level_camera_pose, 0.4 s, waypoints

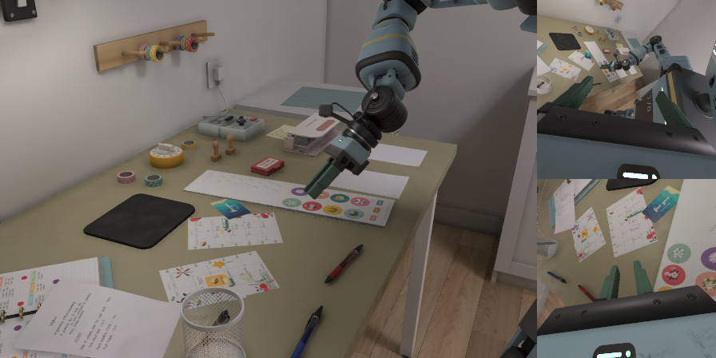R 85 450 913, -66 70 -27, -11 27 96, 26. L 203 -52 460, -8 45 89, 87 -41 29, 110. Camera 527, 0 42 91, 100 0 0
R521613478434570473489527596026 L551487365492545589587459529110

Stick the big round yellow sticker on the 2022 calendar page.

R535614492439579493490501599026
